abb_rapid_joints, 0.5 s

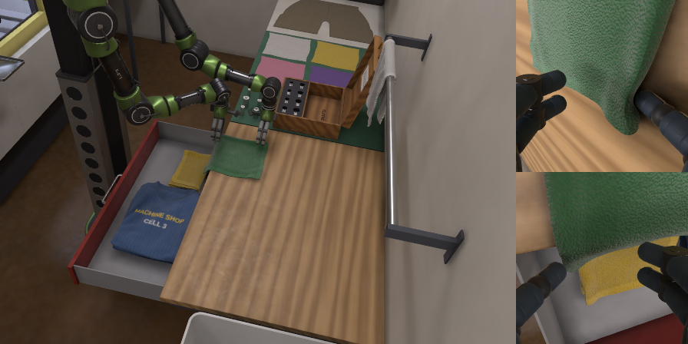R joints -45 8 84 17 -76 132, 390 86 851, 1 -29 -96, 0 -96 29, 59, tips 0 -39 145, 12 38 147, -12 37 147. L joints -3 20 64 4 -84 -87, 583 85 859, 0 -69 -72, 0 72 -69, 58, tips 0 37 145, 12 -37 146, -12 -38 147. Torso joints 736. Base. Camera 769 -1338 2128, -9 70 -71, 97 22 9
T_ROB_R: MoveAbsJ [-44.5,8.2,83.6,16.7,-75.7,132.3], vmax, fine, tool0;
T_ROB_R: g_MoveTo 59.3;
T_ROB_R: Set_thumb [0.0,-38.9,145.4];
T_ROB_R: Set_index [11.5,37.5,146.9];
T_ROB_R: Set_middle [-11.5,37.4,146.8];
T_ROB_L: MoveAbsJ [-3.5,20.5,63.9,4.1,-83.9,-86.9], vmax, fine, tool0;
T_ROB_L: g_MoveTo 57.7;
T_ROB_L: Set_thumb [0.0,37.3,144.9];
T_ROB_L: Set_index [11.5,-37.4,146.5];
T_ROB_L: Set_middle [-11.5,-37.5,146.9];
Set_torso [735.5];
Set_base [0.0,0.0,0.0];

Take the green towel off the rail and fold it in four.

T_ROB_R: MoveAbsJ [-46.4,4.1,95.2,15.8,-81.2,127.7], vmax, fine, tool0;
T_ROB_R: g_MoveTo 59.6;
T_ROB_R: Set_thumb [0.0,-39.6,146.1];
T_ROB_R: Set_index [11.5,38.2,146.9];
T_ROB_R: Set_middle [-11.5,37.5,146.9];
T_ROB_L: MoveAbsJ [-0.2,13.5,77.8,4.1,-88.7,-82.6], vmax, fine, tool0;
T_ROB_L: g_MoveTo 89.9;
T_ROB_L: Set_thumb [0.0,68.5,142.9];
T_ROB_L: Set_index [11.5,-38.5,146.4];
T_ROB_L: Set_middle [-11.5,-37.6,147.0];
Set_base [0.0,0.1,0.0];
